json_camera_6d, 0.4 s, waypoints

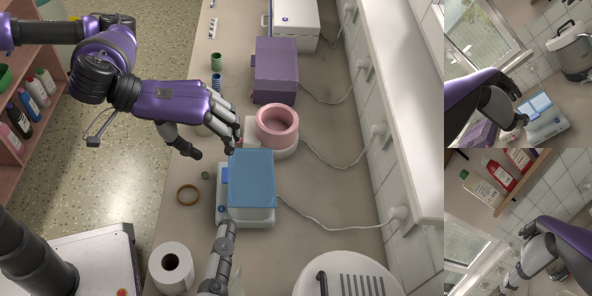R 88 176 506, 49 -57 66, 83 55 -13, 168, tips 26 -18 216, 37 182 218, 7 183 219, -22 184 213, -49 181 180. L -28 3 944, 41 56 72, -91 23 34, 63, tips 26 -37 218, 37 -127 220, 7 -127 219, -22 -128 213, -48 -132 191. Camera 1002, 0 -61 -79
{"right": {"position": [0.088, 0.176, 0.506], "rotation": [0.282, -0.608, -0.742, 0.826, 0.548, -0.135], "gripper": 0.168, "thumb": [0.026, -0.018, 0.216], "index": [0.037, 0.182, 0.218], "middle": [0.007, 0.183, 0.219], "ring": [-0.022, 0.184, 0.213], "little": [-0.049, 0.181, 0.180]}, "left": {"position": [-0.028, 0.003, 0.944], "rotation": [-0.021, 0.795, -0.607, -0.911, 0.235, 0.338], "gripper": 0.063, "thumb": [0.026, -0.037, 0.218], "index": [0.037, -0.127, 0.220], "middle": [0.007, -0.127, 0.219], "ring": [-0.022, -0.128, 0.213], "little": [-0.048, -0.132, 0.191]}}

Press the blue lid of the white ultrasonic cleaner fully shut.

{"right": {"position": [0.088, 0.176, 0.506], "rotation": [0.281, -0.608, -0.743, 0.827, 0.546, -0.135], "gripper": 0.168, "thumb": [0.026, -0.018, 0.216], "index": [0.037, 0.182, 0.218], "middle": [0.007, 0.183, 0.219], "ring": [-0.022, 0.184, 0.213], "little": [-0.049, 0.181, 0.180]}, "left": {"position": [-0.027, 0.001, 0.942], "rotation": [-0.022, 0.794, -0.608, -0.911, 0.235, 0.339], "gripper": 0.065, "thumb": [0.026, -0.037, 0.218], "index": [0.037, -0.127, 0.219], "middle": [0.007, -0.127, 0.219], "ring": [-0.022, -0.129, 0.213], "little": [-0.048, -0.132, 0.191]}}
